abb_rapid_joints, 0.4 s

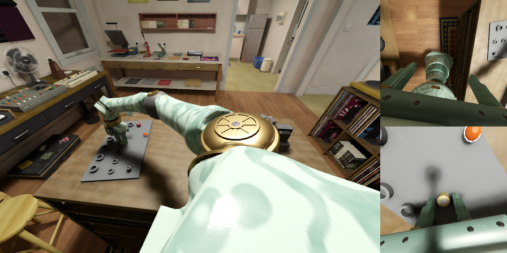R joints 81 41 -92 40 -114 88 70, 572 -456 32, 0 -1 -100, -99 13 0, 36. L joints 136 10 -104 86 164 -107 104, 409 13 376, 0 0 -100, 0 -100 0, 110. Torso joints 376. Base. Head -72 39. Camera 75 -73 546, 24 -74 -63, -95 -31 0
T_ROB_R: MoveAbsJ [80.9,41.2,-92.2,39.8,-113.9,88.5,70.0], vmax, fine, tool0;
T_ROB_R: g_MoveTo 36.4;
T_ROB_L: MoveAbsJ [135.7,10.2,-104.2,86.4,163.9,-106.9,104.3], vmax, fine, tool0;
T_ROB_L: g_MoveTo 110.0;
Set_torso [376.4];
Set_base [0.0,0.0,0.0];
Set_head [-72.0,39.1];

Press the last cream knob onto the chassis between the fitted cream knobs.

T_ROB_R: MoveAbsJ [80.9,41.1,-92.2,39.5,-113.9,88.4,69.9], vmax, fine, tool0;
T_ROB_R: g_MoveTo 0.4;
Set_base [0.0,-0.1,0.0];
